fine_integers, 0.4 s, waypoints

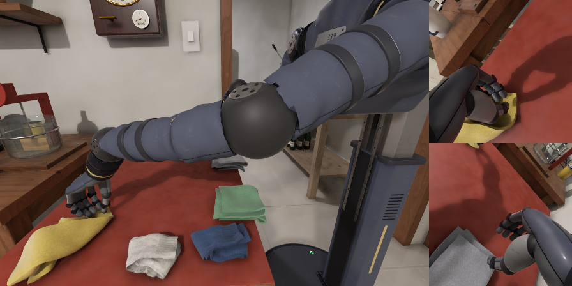R 405 -195 896, 0 0 -100, 97 24 0, 44, tips 15 17 125, 21 76 125, 4 76 126, -13 77 122, -28 79 110. L 718 115 827, 0 1 -100, -94 34 0, 7, tips 16 -38 123, 21 -59 125, 4 -60 125, -12 -61 122, -28 -63 109. Base. Camera 417 548 1161, -1 -94 -35, -100 2 -3
40524,-19518,89575,-19341,-24733,70,4375,1543,1714,12459,2103,7567,12496,434,7611,12566,-1279,7688,12158,-2779,7858,10956,71808,11468,82659,-18030,25714,86,682,1563,-3779,12338,2089,-5901,12463,432,-6021,12482,-1238,-6126,12173,-2794,-6281,10928,0,0,0

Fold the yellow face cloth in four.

40698,-19627,89704,-19336,-24749,60,4367,1537,1719,12463,2092,7542,12559,434,7605,12570,-1280,7693,12159,-2773,7876,10955,71780,11456,82346,-18070,25768,115,1121,1498,-3382,12485,2089,-6052,12570,431,-5985,12584,-1241,-6181,12171,-2790,-6254,10929,-1,-1,-1
